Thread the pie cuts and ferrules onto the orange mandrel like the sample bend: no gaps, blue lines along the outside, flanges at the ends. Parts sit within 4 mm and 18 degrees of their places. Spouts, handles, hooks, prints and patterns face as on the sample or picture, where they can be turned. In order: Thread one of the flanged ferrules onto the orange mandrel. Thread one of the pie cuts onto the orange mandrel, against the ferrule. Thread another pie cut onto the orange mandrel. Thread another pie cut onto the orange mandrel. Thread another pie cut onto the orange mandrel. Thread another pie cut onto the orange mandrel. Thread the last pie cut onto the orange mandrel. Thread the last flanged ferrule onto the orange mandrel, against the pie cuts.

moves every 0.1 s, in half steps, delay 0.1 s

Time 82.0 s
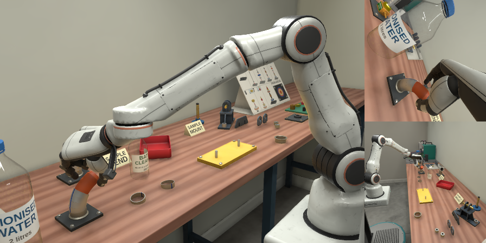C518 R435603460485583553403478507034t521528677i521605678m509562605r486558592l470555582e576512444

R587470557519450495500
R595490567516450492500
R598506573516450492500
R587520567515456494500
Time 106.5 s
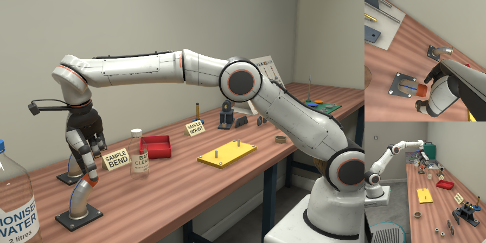C518 R433606464530592475457536583040t521524676i521609678m509562605r486556592l469556584e535539451

R588450552543474493500
R594462555546470490500
R597470557544466488500
R599478561543464490500
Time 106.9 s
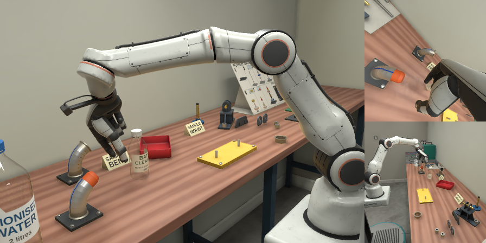C518 R451597478535593510441514580040t521524676i521609678m509562605r486557594l470555585e553523448

R600482564539466489500
R599488565534470488500
R596494569527472491500
R598496573524474491500
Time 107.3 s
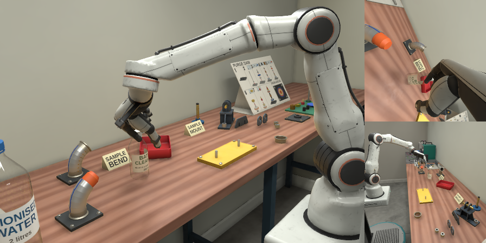C518 R475593496534582545422498562040t521524676i521609678m509562605r486557594l470555585e582510448

R598498575520476493500
R594500577518480493500
R592502578514486495500
R592506578511488496500
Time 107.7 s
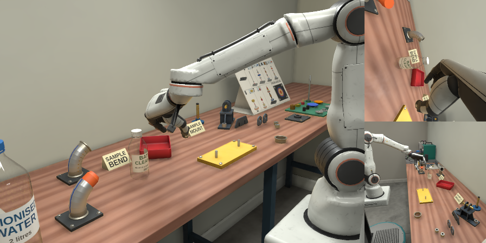C518 R493593512529575560413494550040t521524676i521609678m509562605r486557594l470555585e599508448

R594506582509492494500
R592508580508494496500
R589510581505496496500
R591512582505498496500
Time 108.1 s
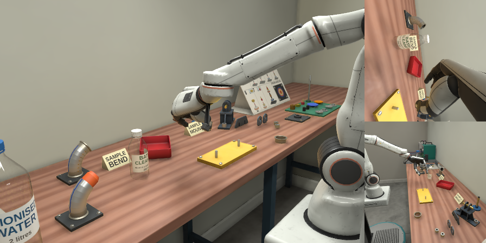C518 R515595532527570566410495543040t521524676i521609678m509562605r486557594l470555585e618509442

R589512581504500495500
R590514579504500495500
R590516576501500496500
R593518579501500496500
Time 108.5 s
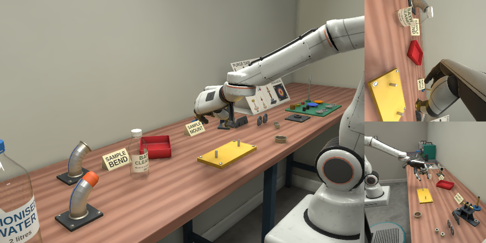C518 R534599549529568567409497542040t521524676i521609678m509562605r486557594l470555585e620510434

R596518579501498496500
R592520570501498496500
R565514547501498496500
R538506526
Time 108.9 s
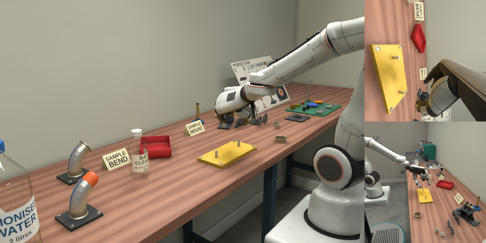C518 R552603563529568568408500540040t521524676i521609678m509562605r486557594l470555585e613510431

R521500516
R517502513
R519504515500500500500
R522504514500498500500
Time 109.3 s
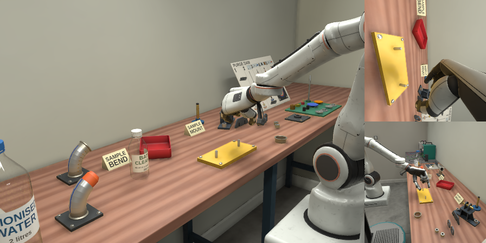C518 R557604567529568568408500539040t521524676i521609678m509562605r486557594l470555585e611510431

R522502514500498497500
R520504513
R520506513
R531508519500498500500
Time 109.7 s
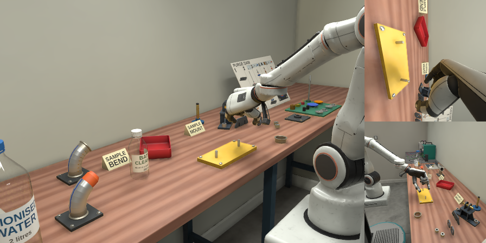C518 R561605570529568568408501538040t521524676i521609678m509562605r486557594l470555585e609509432

R563518536501492498500
R592528550502488497500
R605532553504486498500
R607536544503482500500
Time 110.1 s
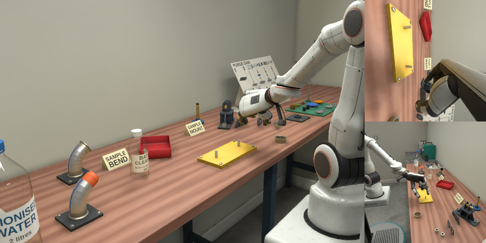C518 R579611579524567571405502530040t521524676i521609678m509562605r486557594l470555585e604508440

R606540536506480499500
R607544529508478499500
R585542517509480502500
R564536509507484500500
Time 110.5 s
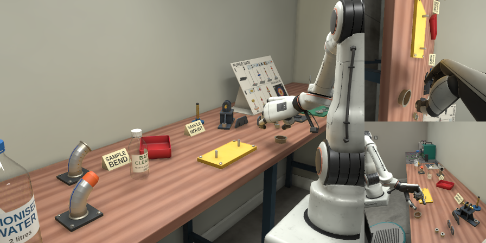C518 R599619586510563577401499514040t521524676i521609678m509562605r486557594l470555585e606508459

R535526504506492499500
R513516500
R501508498
R498502499498500499500
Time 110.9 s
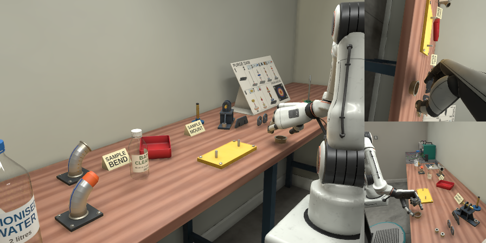C518 R604623587507561579400499510040t521524676i521609678m509562605r486557594l470555585e609510465

hold
hold
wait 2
R497500498
hold
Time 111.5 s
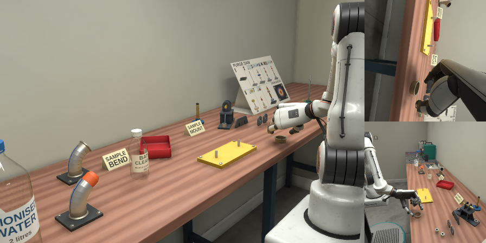C518 R604624586507561579400499509040t521524676i521609678m509562605r486557594l470555585e609510465

hold
R498500499
R498514499
R498530499501500498500
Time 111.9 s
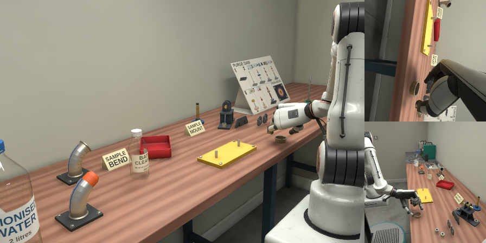C518 R604624586507561579400499509040t521524676i521609678m509562605r486557594l470555585e609510465

R498534499
R497528498
R498520499
R498512499
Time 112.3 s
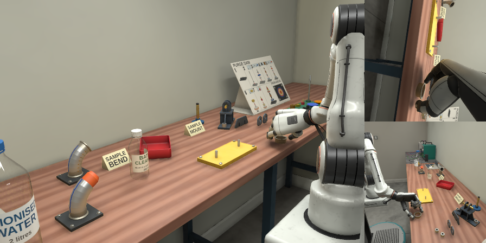C518 R603631586507561579400499509040t521524676i521609678m509562605r486557594l470555585e610511471

R500504500
Rt501500500
Ri501500500
Rt502500500
Rt502503500i501497500
Rt501509500i500491500
Rt501512500i500488500
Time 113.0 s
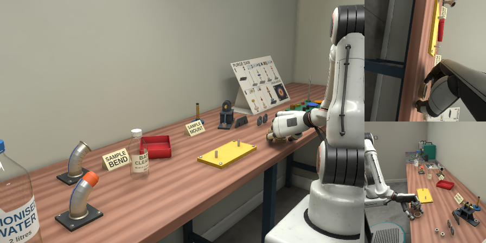C518 R603632586507561579400500509039t520525676i521608678m509562605r486557594l470555585e611511471

Rt501512500i500488500
Rt501503500i500496499
Rt501506499i501492498m500500497r500500497l500501497
Rt502510498i502488497m500500495r500500496l501501496
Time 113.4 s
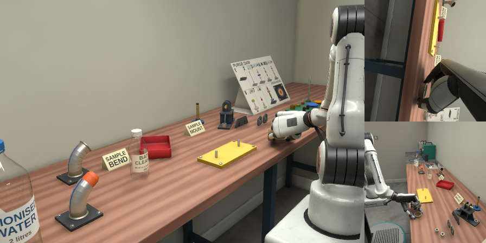C518 R603632586507561579400500509026t520533677i521600678m509562605r486557593l470555584e611511471

Rr500500496
R498498499t502512498i501487498m500500495r499500496l501501496
R490480493497500500500m500500496r499500496
R479458484496500502500m500500496r500501496l500501497
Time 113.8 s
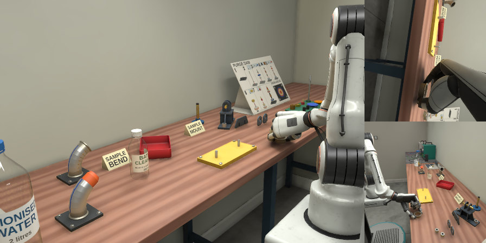C518 R603632586507561579400499509024t520535676i521598678m509562599r486557589l470557580e611511471

R456438469489498504500m500500496r500501496l500501497
R433434456481496508500m500500496r500501496l500501497
R416438448477496510500i502489497m500500496r500501496l500501497
R407446444476496512500m500501496l500501497
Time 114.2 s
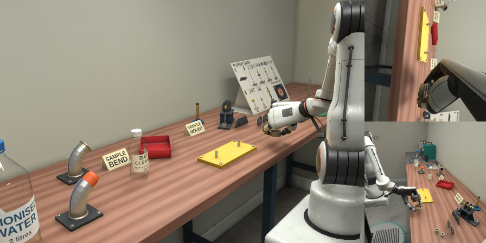C518 R594621580504567574400497508024t521535676i521598678m509562593r486558583l469558575e605508457

R402452440476494512500r499502498
R401456439476494515500
R401462442475494516500
R399466441477494517500i501489498m500501499r500502499
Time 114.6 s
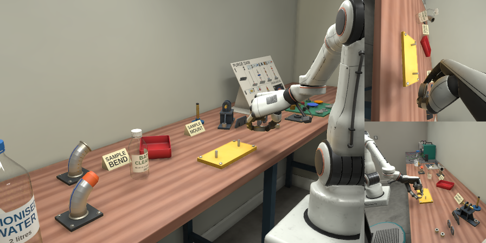C518 R573611566496579561401490507024t521535676i522597678m509563590r486560580l469559573e602508440

R399470441479492517500
R395472437480492520500
R395476437480492520500
R399480438481492521500
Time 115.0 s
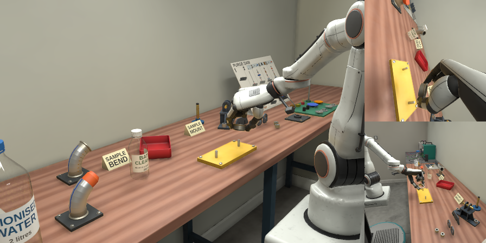C518 R550605553485587547402480506025t521535676i521598678m509564589r486561580l469559572e605509433

R400482436484494521500
R400486436484494521500
R397486434486492522500
R399488435487494523500
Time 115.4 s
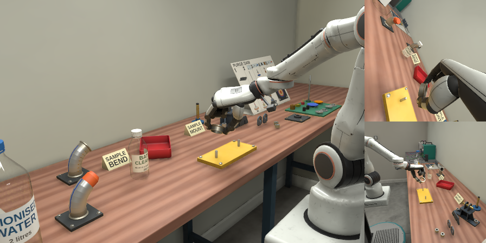C518 R525601536470589534406467505025t521535676i521598678m509564589r486561580l469559572e610510431

R399490431489494521500
R401494429490494523500
R401496429492494524500
R402498427493496522500
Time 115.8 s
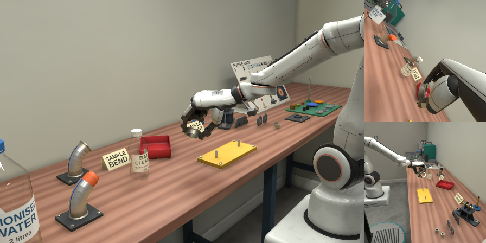C518 R505599523459587526410456505025t521535676i521598678m509564589r486561580l469559572e613510433

R403498426494496521500
R403500423496496522500
R409502428499498522500
R413506429500498520500
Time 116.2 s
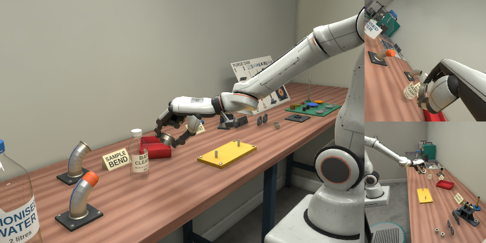C518 R480599504445581521418443506025t521535676i521598678m509564589r486561580l469559572e611508442

R415506427501498518500
R413508426501498518500
R411510422501498518500
R412514418502500517500
